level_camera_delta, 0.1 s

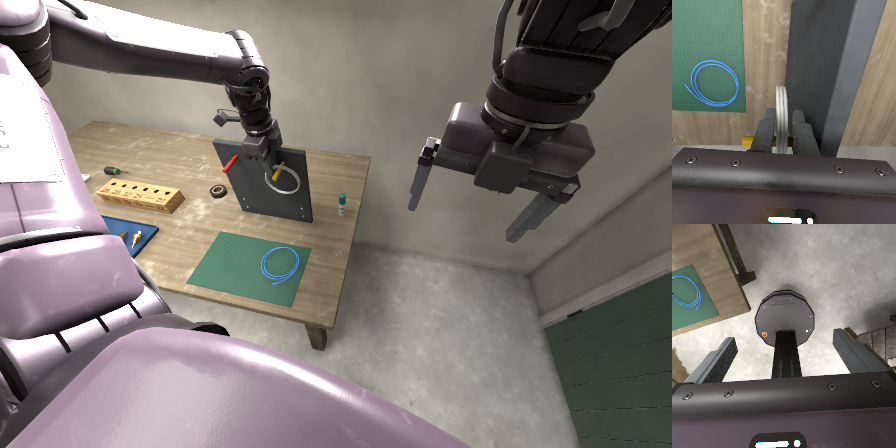R 160 226 201, 0 100 0, 90 0 -43, 110. L -178 416 540, 2 100 9, 22 -9 97, 19. Base. Camera 1483, 0 77 63, 100 0 0

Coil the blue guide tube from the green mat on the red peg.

R500500500 L500493499500500500500 B500500500
